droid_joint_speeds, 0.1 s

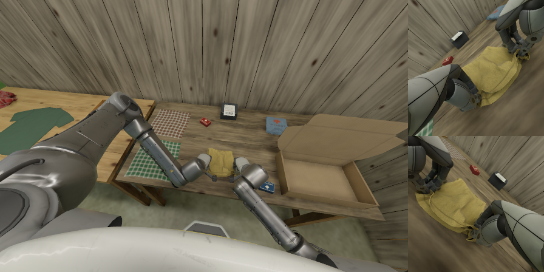R joints 1 22 -45 117 -7 -73 40, 461 -116 22, -1 0 -100, 98 20 -1, 0, tips 19 50 131, 21 64 136, 7 57 133, -12 55 131. L joints 69 32 -125 118 5 -72 130, 454 49 22, -1 0 -100, -98 18 1, 0, tips 19 -50 131, 18 -65 135, 5 -57 132, -11 -58 132. Torso joints 841. Base. Head 9 52. Camera 128 11 733, 61 9 -78, 15 -99 0

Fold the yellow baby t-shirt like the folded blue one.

[0.09, 0.00, 0.07, 0.09, 0.20, -0.19, -0.05, 1.00, 0.000, -0.008, 0.010, 0.000, 0.000, 0.000, 0.000, 0.000, 0.000, 0.000, 0.000, 0.000, 0.10, 0.08, 0.04, 0.11, 0.13, 0.02, -0.08, 1.00, 0.001, -0.009, 0.000, 0.000, 0.000, 0.000, 0.000, 0.000, 0.000, 0.000, 0.009, 0.000, 0.001, 0.000, 0.000, 0.00, 0.00, 0.00]
